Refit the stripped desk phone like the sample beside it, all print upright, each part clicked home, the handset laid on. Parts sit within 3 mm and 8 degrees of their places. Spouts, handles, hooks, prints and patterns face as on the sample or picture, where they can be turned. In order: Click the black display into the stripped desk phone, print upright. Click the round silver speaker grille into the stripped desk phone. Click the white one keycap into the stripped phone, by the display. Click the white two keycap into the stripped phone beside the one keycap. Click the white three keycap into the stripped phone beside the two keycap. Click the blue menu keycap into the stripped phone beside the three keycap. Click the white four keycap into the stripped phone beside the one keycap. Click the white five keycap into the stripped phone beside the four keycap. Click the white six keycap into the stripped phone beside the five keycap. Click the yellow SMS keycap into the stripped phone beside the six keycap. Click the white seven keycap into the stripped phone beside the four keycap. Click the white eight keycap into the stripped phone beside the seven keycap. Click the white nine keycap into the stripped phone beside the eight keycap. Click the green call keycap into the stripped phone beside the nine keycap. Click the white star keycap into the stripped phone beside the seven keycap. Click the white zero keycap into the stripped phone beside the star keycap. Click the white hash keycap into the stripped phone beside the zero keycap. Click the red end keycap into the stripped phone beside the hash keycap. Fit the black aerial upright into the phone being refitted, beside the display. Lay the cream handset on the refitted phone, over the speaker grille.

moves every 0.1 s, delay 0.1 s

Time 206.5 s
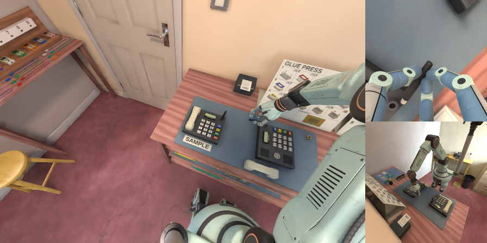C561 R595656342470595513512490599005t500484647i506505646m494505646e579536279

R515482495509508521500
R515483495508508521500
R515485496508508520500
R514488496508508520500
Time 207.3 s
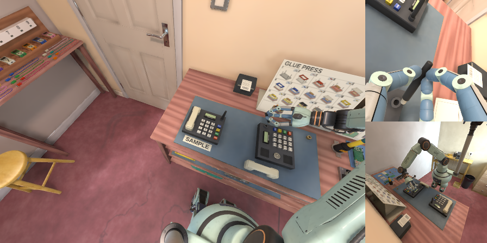C561 R606642338430554546545484588005t500484647i506505646m494505646e601544271

R513496495508508521500
R514497495509508521500
R513498495509508520500
R512500495508508519500
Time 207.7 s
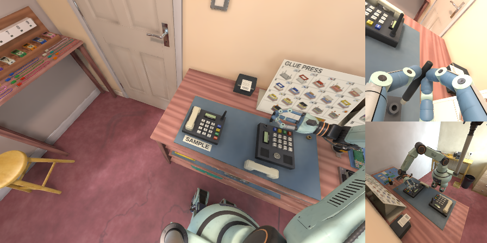C561 R612639337424524560560490580005t500484647i506505646m494505646e611555269

R510503496507507517500
R508505497505505513500
R505508499503503508500
R502511499502502504500
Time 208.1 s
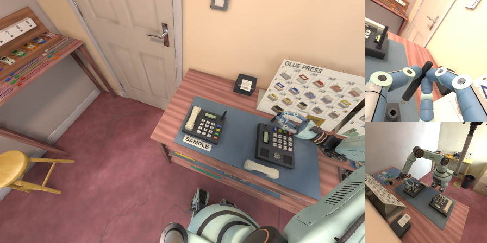C561 R616640335427502568568498573005t500484647i506505646m494505646e617566269

R500514500
R500513500
R500508500
hold
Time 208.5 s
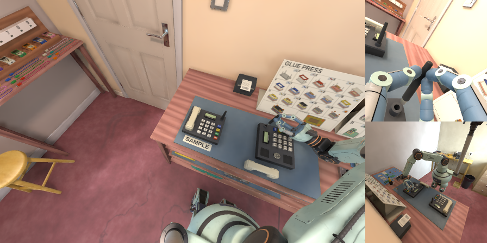C561 R617645335427499569569499573005t500484647i506505646m494505646e619572269

hold
R499505498501500501500
R499509497502500502500
R499508498
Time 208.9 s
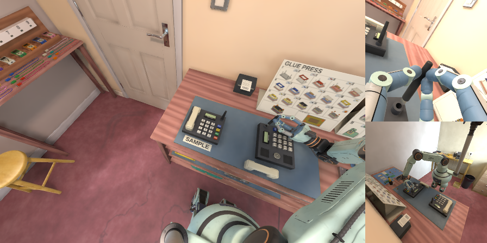C561 R616647335427498569569499573005t500484647i506505646m494505646e620573269

R499505499
hold
R500501500
hold
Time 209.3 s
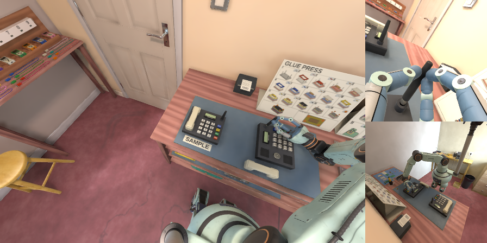C561 R616648334427497569569498573005t500484647i506505646m494505646e620576270

hold
R500501500t500509496i491494495m509494495
R500502500i490493494m510493494
R500503500t500510496
R500504500
R500505501t500510495
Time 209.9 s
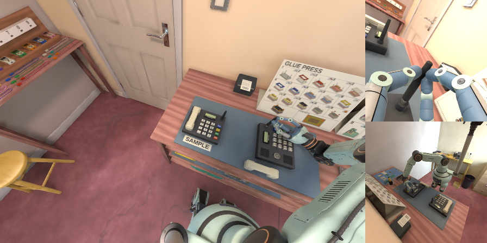C561 R616649334427497569569498573005t500484647i506504646m494505646e620577270

R500505501
R500505500
R500505500
R500505500
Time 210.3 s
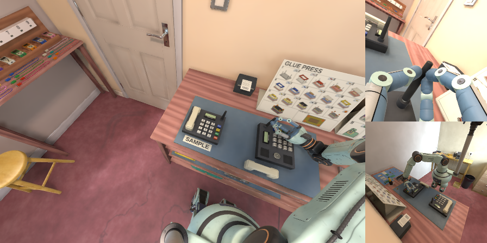C561 R616651335427497569569498573005t500484647i506505646m494505646e621579270

R500506500
R500506500500500500500
hold
R500501501t500506498i493496496m504496497
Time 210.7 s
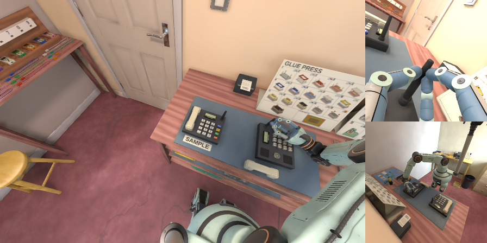C561 R616653335427496569569498573004t500485646i507504647m495504646e621580270

R500499501
R500499501
R499499501
hold
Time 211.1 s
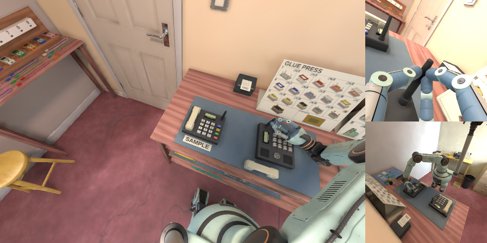C561 R616652334427496569569498573004t500484647i507504646m495504646e621580270

hold
Rt500503498i497498497m502498498
R500500500t500491500i510506501m488506501
Rt500477500i525514501m474514501
Rt500474500i529517501m470516501
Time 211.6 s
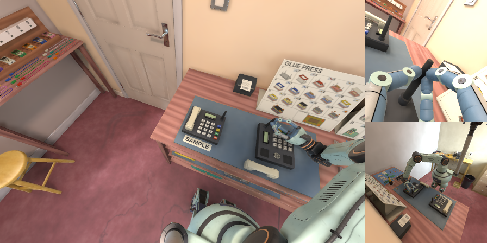C561 R616652334427497569569498573007t500483646i508505646m493505646e621580270

hold
hold
R501501500m491505500
Rm491504500
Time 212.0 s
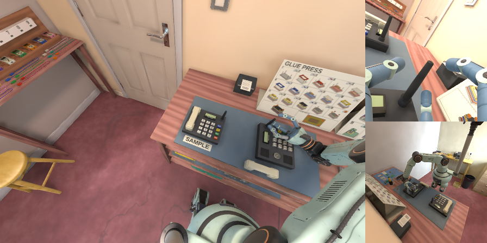C561 R616652334427497569569498573064t500458647i535521647m468519647e621579270

Ri501500500m491504499
Rm491504499
R504502498m491504499
R507501495m490504499
R510498492
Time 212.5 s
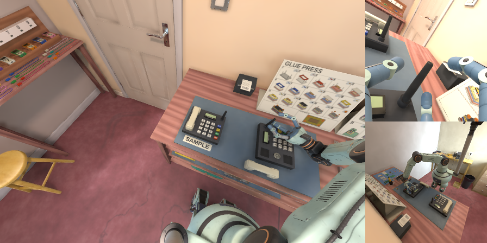C561 R616652334427497569569498573068t500457647i537521647m465522647e621579270

R511493489
R509489488499500500500m493499500
R505487490498500498500m499498500
R500487489496499495500m504498501
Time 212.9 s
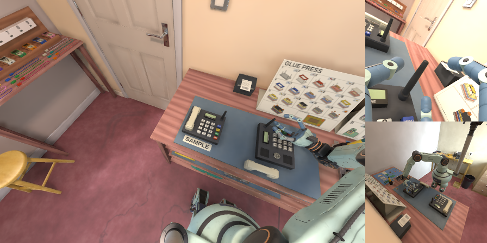C561 R620649331427497568568498573074t500457647i537521647m457524646e622577267

R496488486494498490500m506498501
R492490482491497486500
R489491479489496483500m503499500
R487493478488496482500
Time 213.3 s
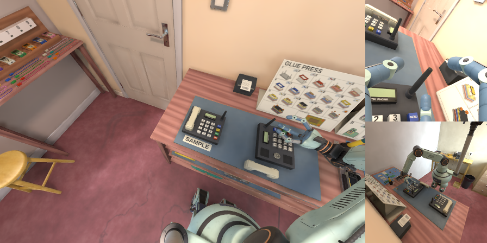C561 R619644324426513566566495575071t500457647i537521647m461522647e620563263

R486494478487496482500
R486495479487495481500
R485497479488495481500
R485498480488495481500
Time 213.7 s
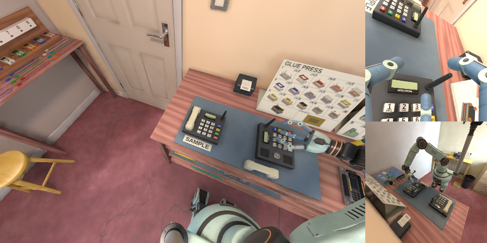C561 R613642314431545557560492580070t500457647i537521647m462522647e610543259

R485499480487495482500
R485502479487496482500
R485504479487496481500
R485505479487495481500
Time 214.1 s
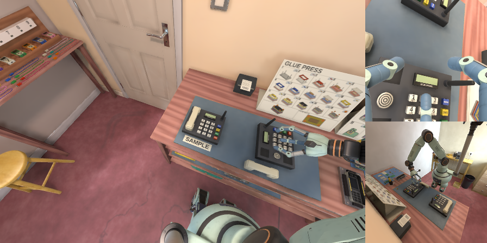C561 R607643305444571542552491585070t500457647i537521647m462522647e595528255

R485506479487495482500
R485508478487496482500
R486510477487496481500
R486512478488496482500
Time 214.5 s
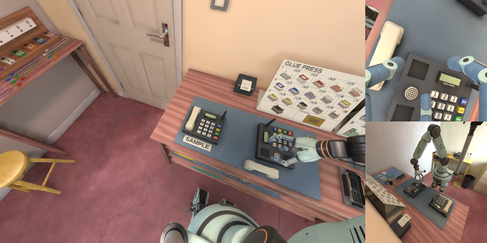C561 R601646295465591524544493590070t500457647i537521647m462522647e581518251

R487513478488496482500
R489514480488496483500
R491514483490497486500
R493514489494498491500
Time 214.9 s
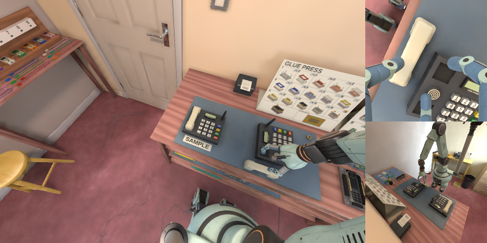C561 R597652285491599506537498593070t500457647i537521647m462522647e571514251

R497513494497499495500
R499513497
R500514499
R500511500
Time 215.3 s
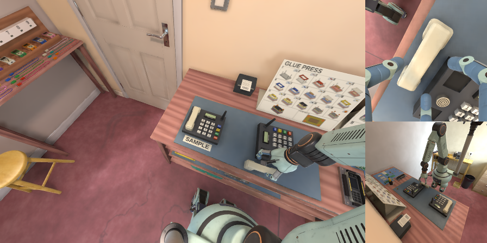C561 R595658282500600500535500594070t500457647i537521647m462522647e571515254

R500505500
hold
hold
hold
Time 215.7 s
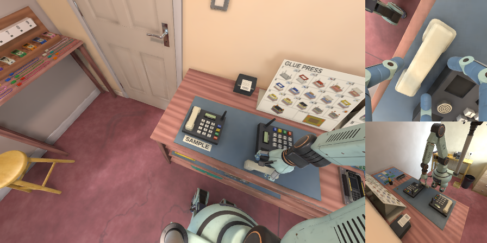C561 R595661282500600500535500594070t500457647i537521647m462522647e573517256

R500510500t500512500i489494500m510494500
R500519500499499500500
R500518501t500512500i489494500m511494500
R500512501t500505500i495497500m510495500
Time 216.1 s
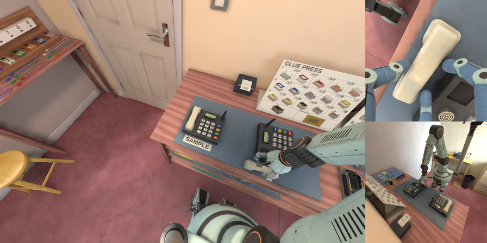C561 R595666281500600499534501594051t500467647i528517647m470517647e575520260

Rt500499500i495497500m505498500
R500502499t500503499i498498499m501499499
Rt500507498i494495497m503496498
Rt500511497i491493496m507494497
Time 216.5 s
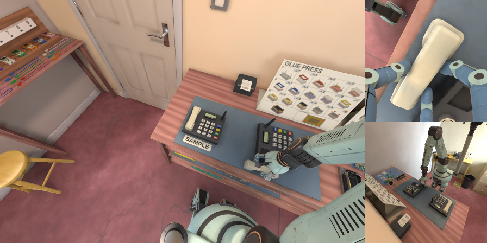C561 R595668281500600499534501594044t500468647i524515647m475516647e577522262

Rt500511497i491493496m508493497
Ri491492497m508492497
Ri493492497
Ri492493496m508494496
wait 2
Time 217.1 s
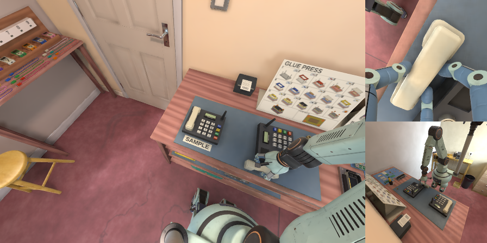C561 R595668281500600499534501594039t500469647i521515646m479515645e577522262

R500493500m505494498
R501484501
R505472504
R513464509i495492498m504493498
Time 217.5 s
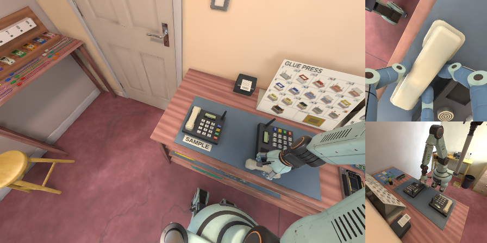C561 R595663282500600499534501594038t500469647i520515645m480515645e575520260

R527468519
R538480526499499500500
R539497527
R535508524500499500500
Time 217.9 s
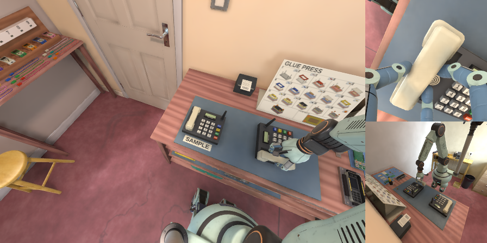C561 R608652291500600499534501594038t500469647i520514646m479514645e573516255

R523513516
R511512508
R503507502i496491497m503493498
R500502500
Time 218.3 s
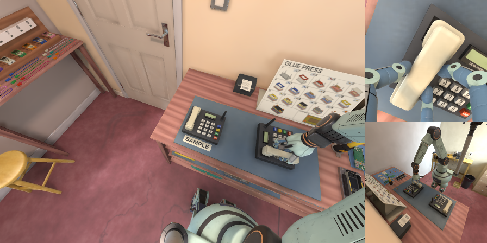C561 R616657296499600499533501594038t500469647i520514646m479514645e581523261

hold
R500500500
R500500500
R500504500498500500500
R499507500497499501500
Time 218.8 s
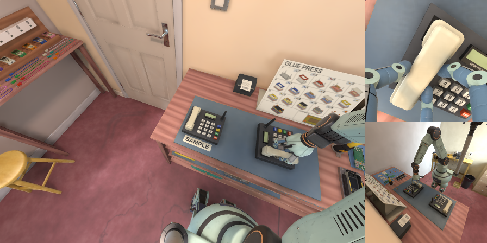C561 R616657296500600499533501594038t500469647i520514645m479514645e581523261

R499507501
R500505501i497491497m502493498
R500503500
hold
